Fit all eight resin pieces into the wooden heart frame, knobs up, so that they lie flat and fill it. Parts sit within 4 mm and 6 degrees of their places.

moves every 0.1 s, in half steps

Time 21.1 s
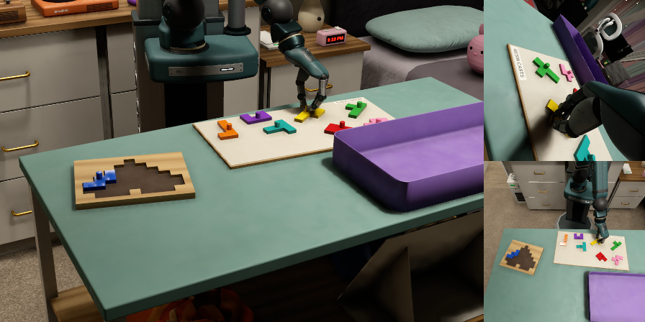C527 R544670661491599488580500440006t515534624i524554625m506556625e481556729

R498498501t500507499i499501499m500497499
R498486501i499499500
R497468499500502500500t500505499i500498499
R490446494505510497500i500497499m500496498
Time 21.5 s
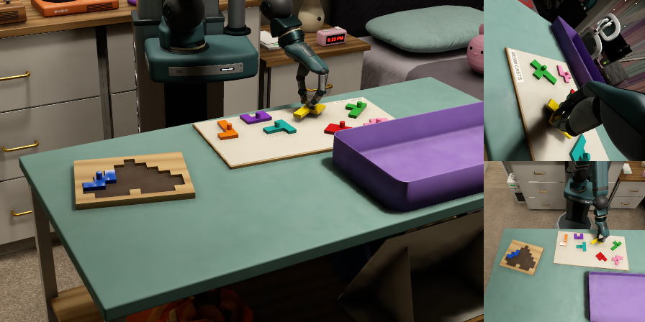C527 R543667661491599488580500440005t516536624i524555626m507556626e479555730

R479432488510522493500
R456436479520546486500t500505498
R435452471531568481500
R420474463537584475500t500506498
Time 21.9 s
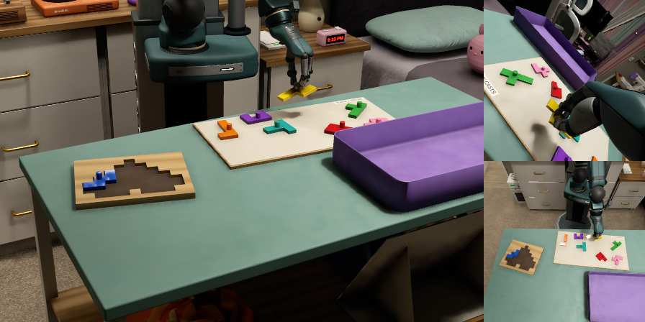C527 R534654657502600508551506414005t516535624i524555625m507556625e472553736

R409492459537592475500t500507498i499497499m499496498
R403502460536596474500
R401504461533600473500
R399504465532602474500
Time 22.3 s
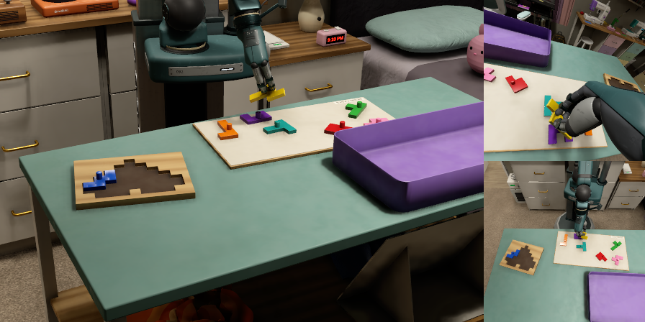C527 R516653649533592521486527405004t516536624i524555625m506555625e468553736

R399504466528600475500
R400504468526600476500
R401504470524600477500
R401504470524600477500
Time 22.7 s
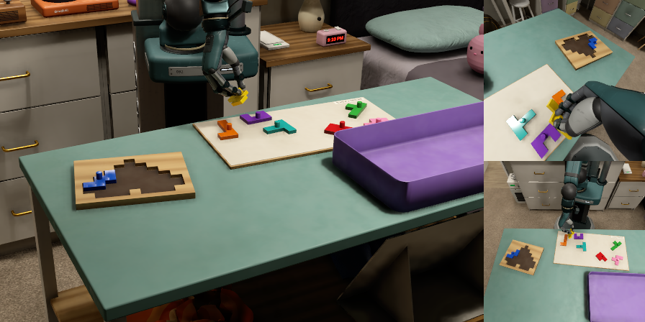C527 R498653642559581503434550444004t516536624i524555625m506555625e466553735

R402504472524600480500
R406504475522600481500
R410504475521600483500
R412504474519598484500
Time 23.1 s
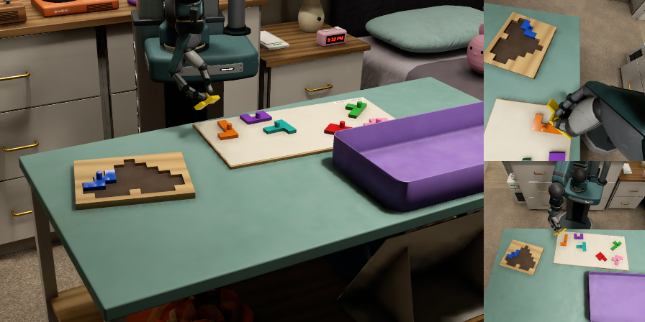C527 R479653635560574470424564508004t516536624i524555625m506555625e464554731

R414502473518596487500
R415500472517598490500
R418502473518596491500
R424510472517588494500
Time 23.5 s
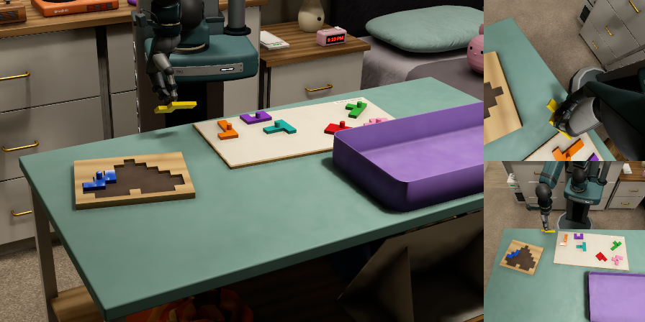C527 R461654629534577445454564562004t516536624i524555625m506555625e462556723

R437522475513578496500
R456538481510558497500
R472550489506534499500
R488544494502516499500
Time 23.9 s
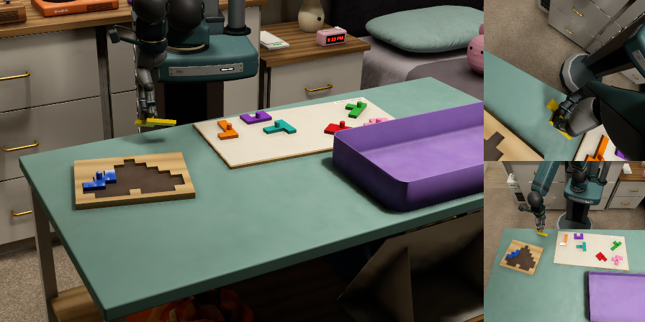C527 R452661625515580442480560577004t516536624i524555625m506555625e460560712

R497530499
R500514500
hold
hold
hold
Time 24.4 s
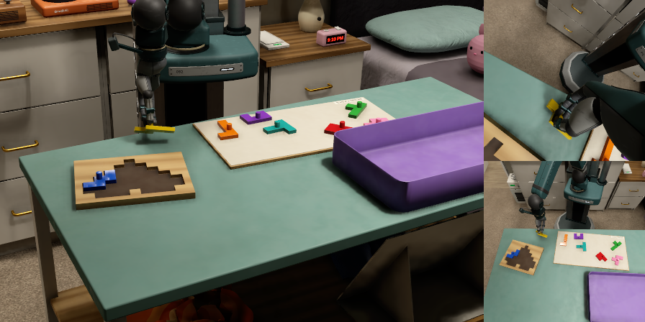C527 R452665625513580441482560578004t516536624i524555625m506555625e459561710

R498508501500494500500
R495516503500490500500
R496516502500492500500
R500512500
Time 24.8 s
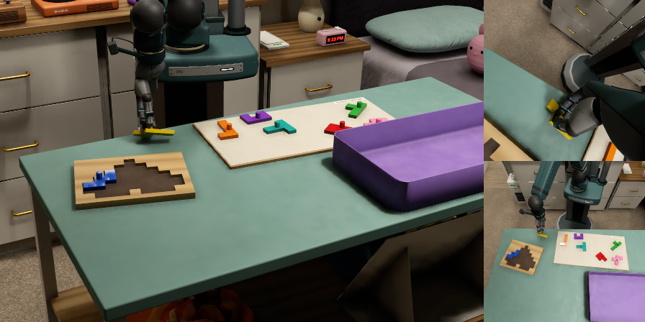C527 R451668625516580442478560577004t516536624i524555625m506555625e459562709

R500510496
R499508489
R500508487
R500508487
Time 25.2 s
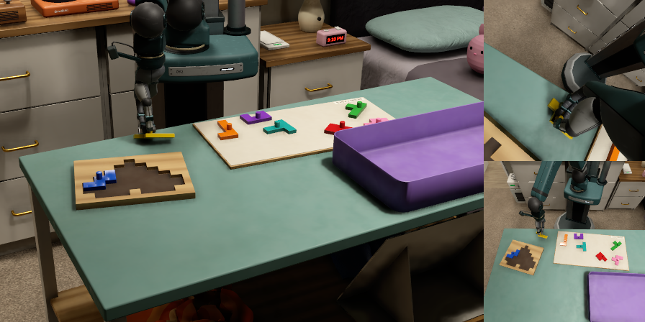C527 R451670623516580442478560577004t516535624i524555625m506555625e459563707

R501508488
R501512488t499506498i500498499m500498499
R499514489t500502499i500499500m500499500
R499512489t500500499i500502500m500501500
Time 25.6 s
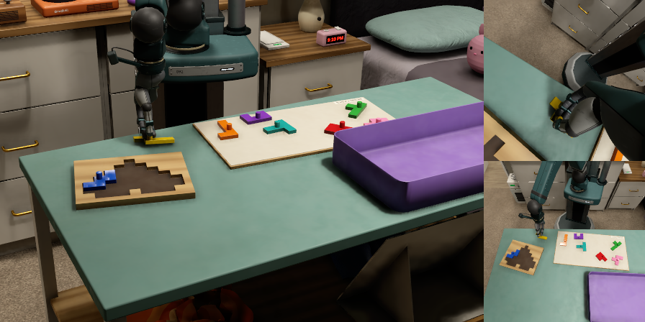C527 R451671621517580442478560577005t516534625i524554625m506555625e459565704

R499506494t500498500i500504500m500504500
R501500497t500494500i500506500m500507500
R500490500t500494500i500509500m500512501
R501476502500498500500t499497500m500513502
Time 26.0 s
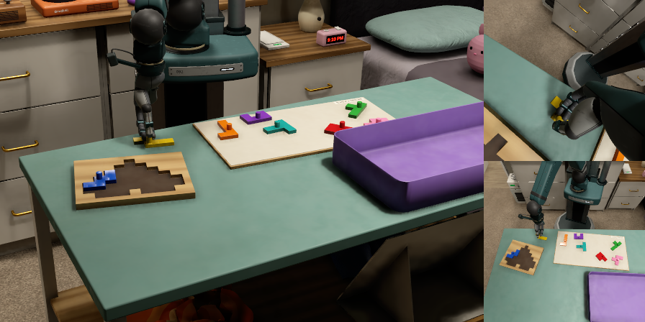C527 R451671620516580442478560577014t516530624i524560625m506559624e459565704

R501460502498494501500m501510502
R498454501496488500500i500502501m500502501
R496468500492470502500m500498500
R496486500488452503500
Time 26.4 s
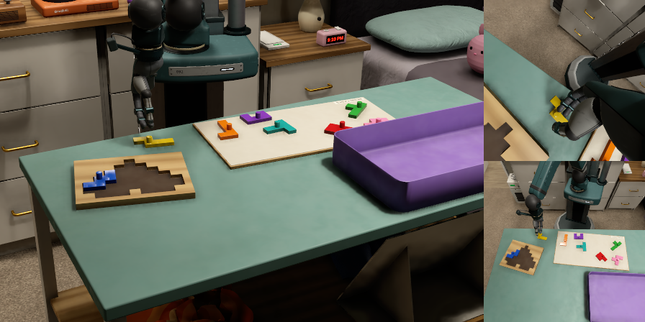C527 R451664620520579442473562574021t515529624i524564625m506567626e459562709

R495498498486438507500m500498500
R494500496483428510500
R494500496482424513500
R495500498484424517500
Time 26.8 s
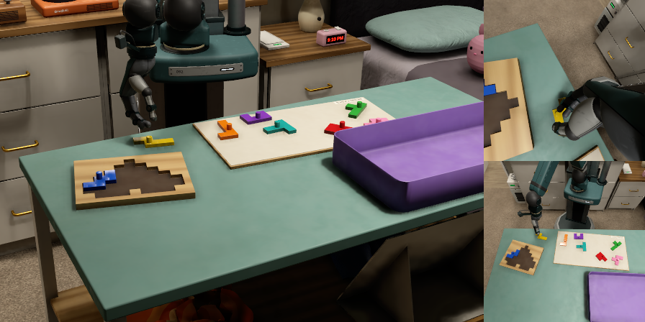C527 R451663620543574449440566545020t515529624i524565626m506565626e458560712

R496500497485424519500
R497500495484422523500
R499498494484422526500
R500496496484422528500
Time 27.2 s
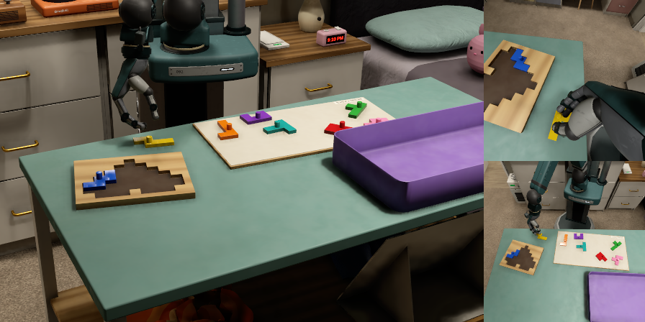C527 R451663620556578472418556489020t515529624i524565626m506565626e457559714

R501496497486422531500
R503498496487424533500
R505498496486424536500
R506498495488422539500
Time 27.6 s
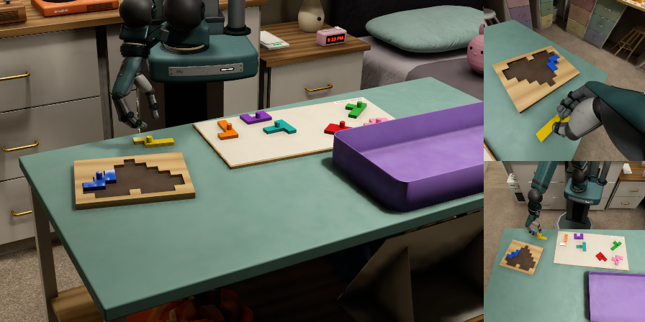C527 R451663620546589493428532438020t515529624i524565626m506565626e457559716

R507498497487424542500
R510498497488426544500
R511502499488430544500
R510508502489438541500
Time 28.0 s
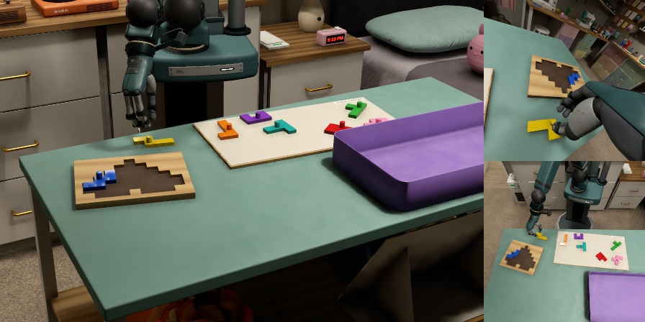C527 R451663619516599502466508406020t515529624i524565626m506565626e458558717

R507510501492456530500
R505510502496472520500
R504506500498486510500
hold
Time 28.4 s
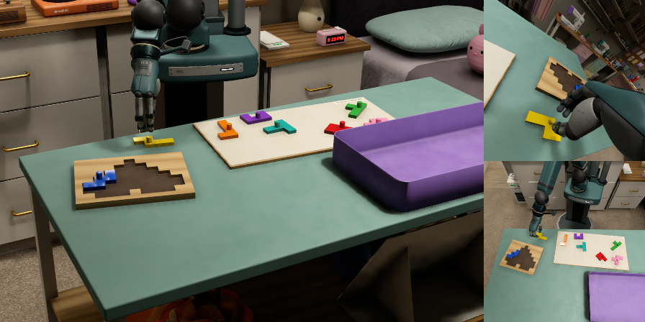C527 R452665619500600500489500401020t515529624i524565626m506565626e459558718

R500500500
hold
R500504500
R499516498
R499528498
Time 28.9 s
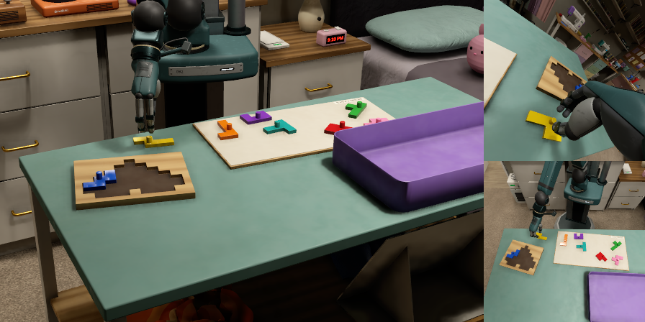C527 R452666619500600500489500401020t515529624i524565626m506565626e459558717

R498530496
R499526498502502499500t500503501i500497500m500497500
R499518498t500503499i500497499m500498499
R500512500t500504500i500495500m500495500
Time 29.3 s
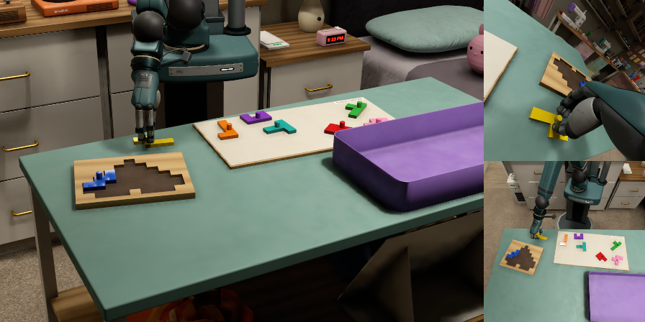C527 R451672619500600501488501401018t515530625i524563626m506563626e458560713

R500506500t500505500i500494500m500495500
Rt500503500
Rt500504500i500494500m500495500
R500500500t500504500i500494500m500495500
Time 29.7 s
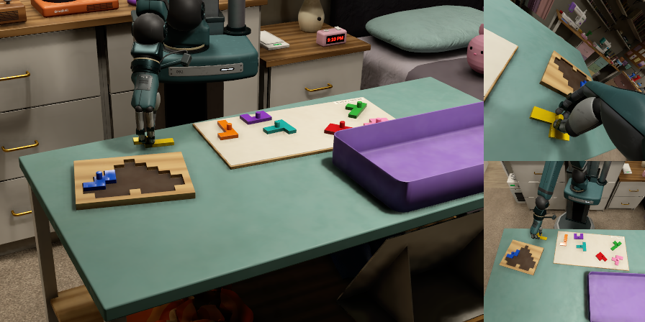C527 R451673619500600501488501401008t515535624i524558626m506558625e458560712

Rt500499500i500499500m500495500
Rt500502499i499498499m500499499
Rt501506498i499497498m500498498
R500498500t501508498
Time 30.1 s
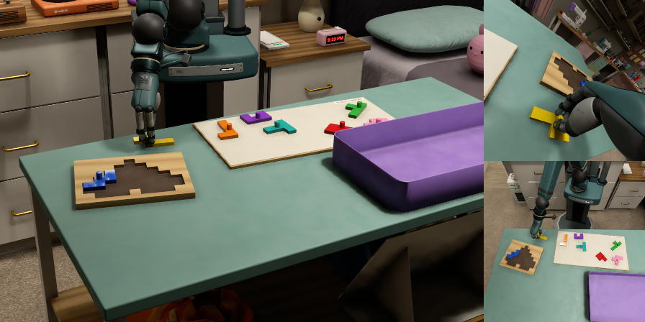C527 R451673619500600501488501401006t515535624i524555626m506556625e458560712

R500486500
R499470498
R498452492i499496499
R494442478m500497499
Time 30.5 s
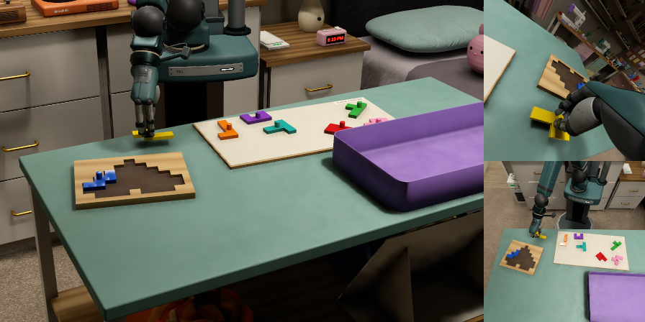C527 R451667618500600501488501401005t515536624i524555626m506556625e458559715

R486454447
R477474416500502500500
R468492389500504500500
R464498371t500507498
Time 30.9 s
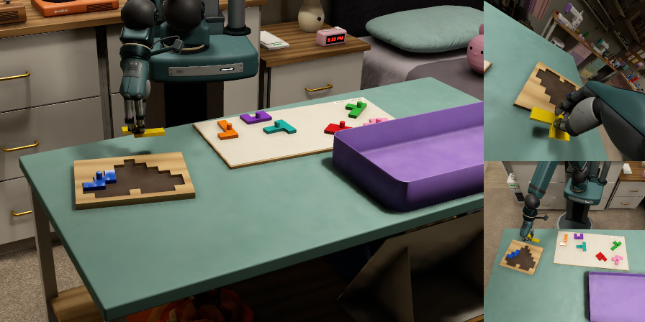C527 R447660602500600501487501401004t515536624i524555626m506556625e457563706

R463500363498502501500m500496498
R460502362498502501500i499495498
R461504368
R464508375498502501500t501508498
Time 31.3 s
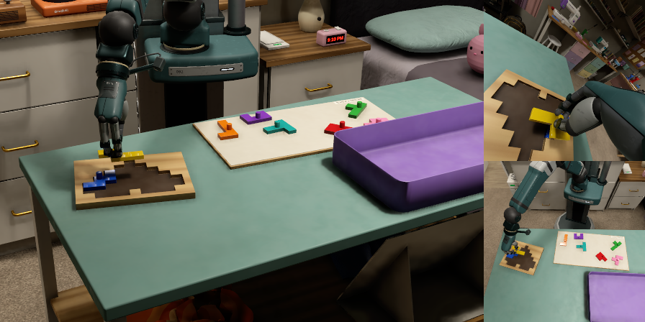C527 R439660573500600502486502401004t515536624i524554625m507556625e453582685

R472520400
R480532430
R490532465496502500500
R496524487
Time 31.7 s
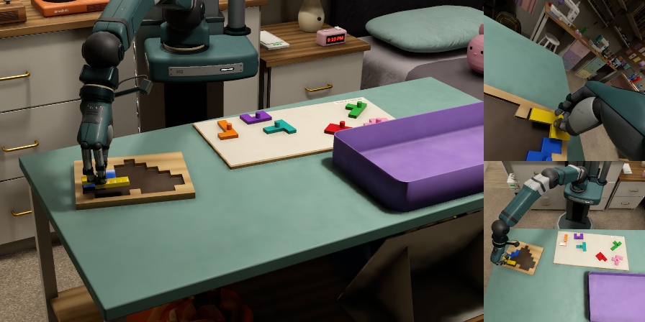C527 R435665557500600502485502401004t515536624i524554625m507556625e450601672

R499512498
hold
hold
R500498500
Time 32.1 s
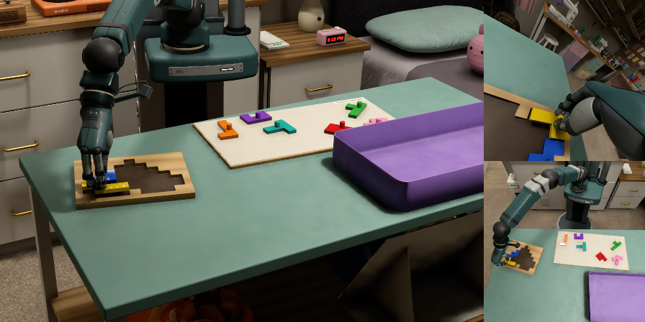C527 R435668557500600500484500401004t515536624i524554625m507556625e450602672

hold
R499502498500506496500
R499504498503510492500
R500506500502508495500
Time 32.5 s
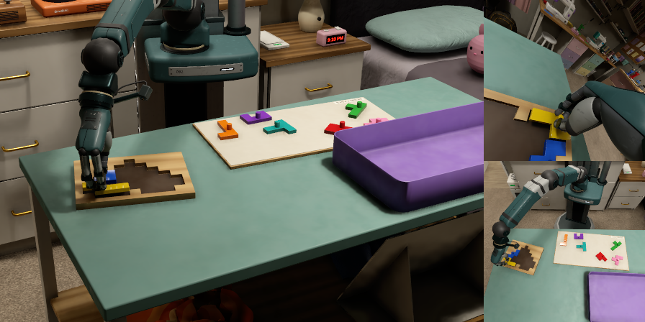C527 R435668556503600501480502402004t515536624i524554625m507556625e450603672

R500508500t502508497i499497499
R500510500
R500510500
R500510500
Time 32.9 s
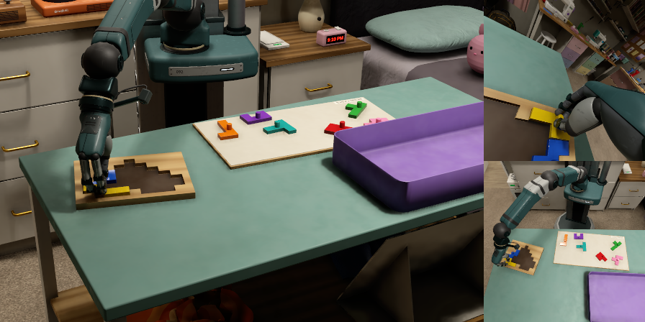C527 R435670556504600501479502402004t516536624i524555626m507556625e450604671

R500508500
R500506500
hold
hold
Rt501506498i499497499m499497499
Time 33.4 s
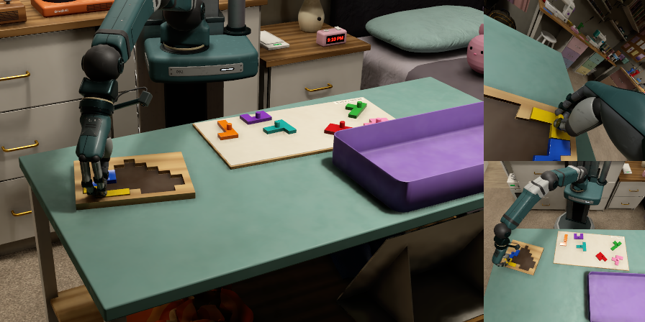C527 R435671556504600501479501402004t516536624i524555626m507556625e450604671

Rt500502500i500499500m500499500
Rt500499500i500501500m500501500
Rt500497500i500503500m501503500
Rt500495500i500506500m500505500
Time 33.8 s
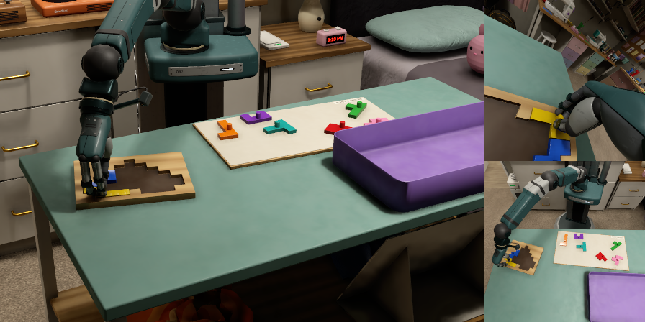C527 R435671556504600501479501402006t515535624i524556626m507557626e450604671

Rt500492500i500509500m500509500
Rt500496500m500507500
Ri499504500m500504500
hold
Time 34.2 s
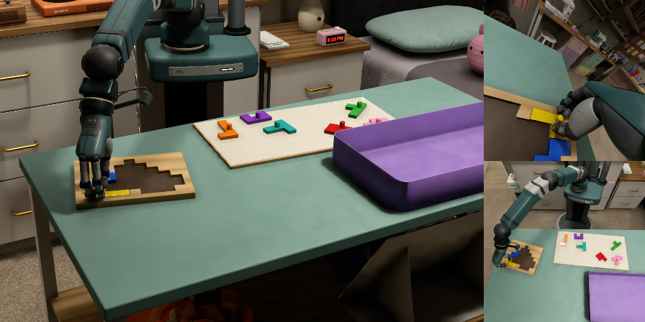C527 R435671556504600501479501402021t515529624i524565626m507565625e450604671

Rm500499500
R500498500
R500486500
R504472505498500501500
R517460521489498501500
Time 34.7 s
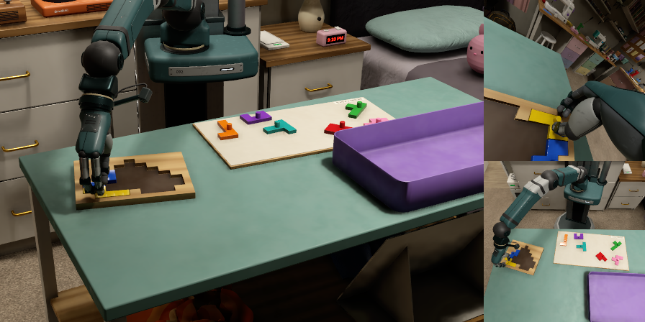C527 R435668557504600500480501402020t515529624i523565626m507564625e450602672

R531456541479496503500
R546466562471494505500
R557486577467492505500
R567500588468490507500
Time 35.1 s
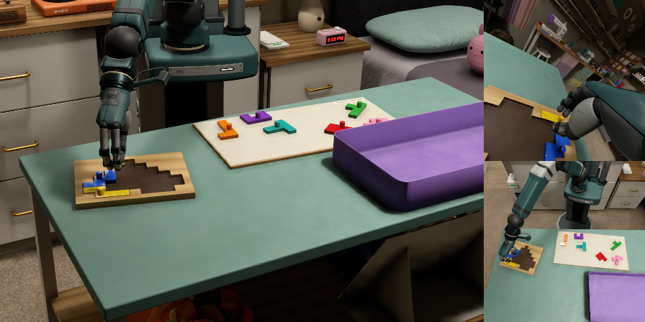C527 R444661568501598480484481403020t515529624i523565626m507564625e455579687

R577502600474488506500
R589502610482486504500
R591504611492484502500
R591504611499482503500
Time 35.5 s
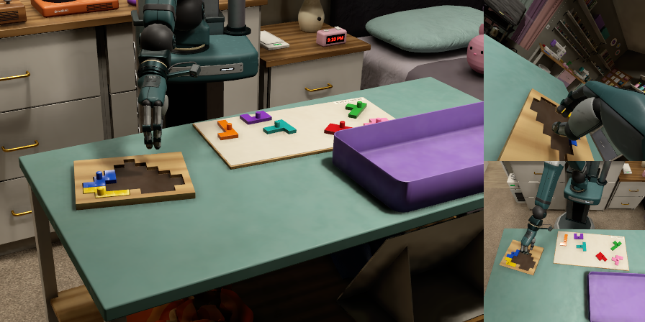C527 R459661587500594465493466406020t515529624i523565626m507564625e461565703

R591504611503482501500
R592502609507480501500
R593502606519478502500
R592502602531478505500
